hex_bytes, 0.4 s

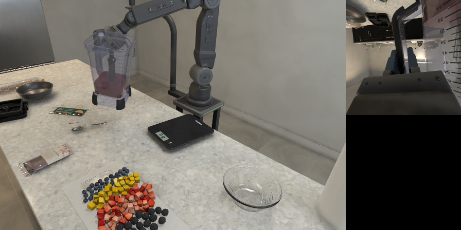R -289 252 934, -70 60 -39, 57 14 -81, 22. Camera 526, 1 50 87, 100 -1 0

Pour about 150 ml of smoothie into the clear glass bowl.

539B8A8DD75E79E59FFE1
